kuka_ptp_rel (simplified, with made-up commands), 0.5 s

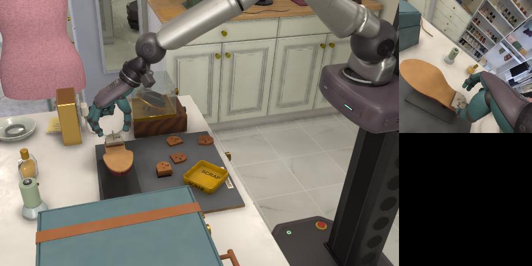R joints 0 58 -11 64 31 24 -28, 768 -49 149, 0 0 -100, 100 1 0, 51, tips 15 14 125, 24 80 125, 7 80 125, -10 40 66, -21 39 59. Torso joints 759. Camera 815 889 734, -25 -80 -54, -96 28 2

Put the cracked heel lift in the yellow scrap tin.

PTP_REL {A1 0.82, A2 2.25, A3 1.62, A4 0.11, A5 0.29, A6 -2.60, A7 -1.17}
GRIP(51.2)
